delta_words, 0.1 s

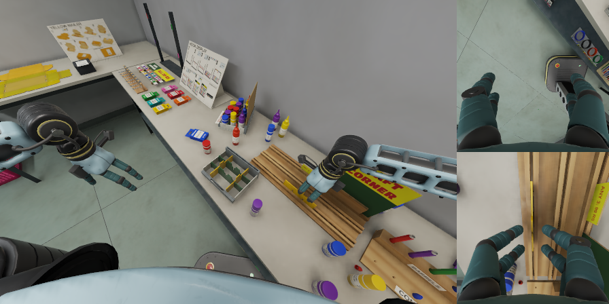R 286 510 227, -1 100 -1, 77 1 64, 28, tips 19 -22 131, 19 22 131, -19 22 131, -19 -22 131. L -346 417 226, 0 100 0, 99 0 -15, 112, tips 19 66 131, 19 -66 131, -19 -66 131, -19 66 131. Base. Camera 598, 0 78 62, 100 0 0

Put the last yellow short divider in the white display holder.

R down 5 near 1 ccw 1 close 6t500504500i500495500m500494500r500505500 L right 0 B500500500
